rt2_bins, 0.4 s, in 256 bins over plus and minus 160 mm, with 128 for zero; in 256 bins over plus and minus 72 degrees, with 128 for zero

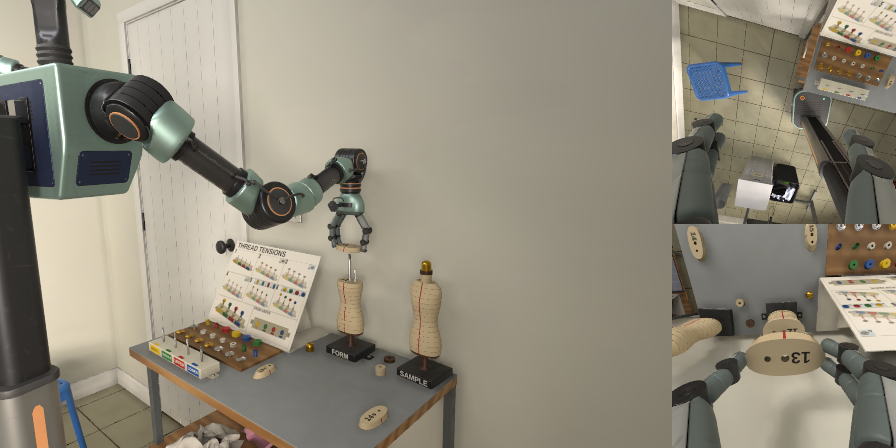R 589 -408 327, 1 3 -100, 17 98 3, 80, tips 0 -49 146, 12 48 147, -12 48 147. L 316 327 547, 0 0 -100, 0 -100 0, 126, tips 0 75 145, 12 -74 147, -12 -74 147. Base. Camera -497 -995 591, 85 50 -16, 50 -87 -2

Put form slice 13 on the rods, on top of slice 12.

0 129 128 124 128 128 128 124 128 128 128 128 128 128 128 128 128 127 128 128 128 128 128 0 128 128 128 128 128 128 128 128 128 128 128 128
